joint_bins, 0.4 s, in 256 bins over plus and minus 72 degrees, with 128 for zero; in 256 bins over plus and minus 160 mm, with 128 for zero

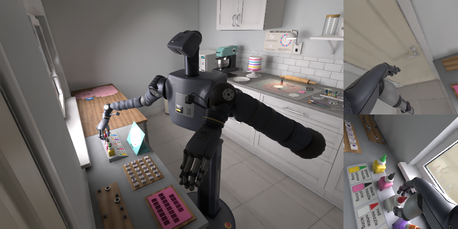R joints -33 50 47 67 93 -70 -74, 260 -679 100, 0 0 -100, 96 30 0, 35, tips 15 22 124, 24 71 126, 6 72 125, -10 40 66, -22 39 60. L joints 71 71 -37 122 76 -97 42, 465 324 474, 0 0 -100, -100 0 0, 96, tips 15 12 123, 21 -106 124, 4 -106 125, -13 -107 122, -28 -104 102. Torso joints 802. Base. Camera 809 578 860, -64 -63 -44, -67 74 -7

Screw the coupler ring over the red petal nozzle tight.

132 132 125 121 131 121 116 93 128 128 128 128 128 128 128 128 128 128 128 128 128 128 128 128 128 128 128 128 128 128 255 128 128 128 128 128 128 128 128 128 128 128 128 128 128 128 128 128 128 128
